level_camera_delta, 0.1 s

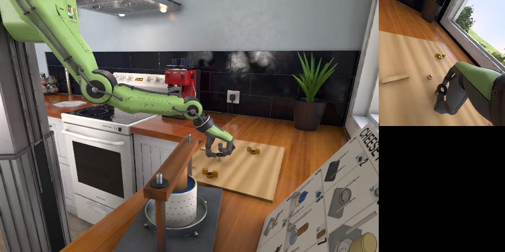R 114 346 746, 3 100 1, 99 -3 16, 14, tips 17 26 107, 18 65 108, 6 45 66, -10 41 59. Base. Camera 373, 0 29 96, 100 -1 0

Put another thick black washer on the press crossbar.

R496474489502505501486t500502499i501495498m500500500r500500501 B500500500
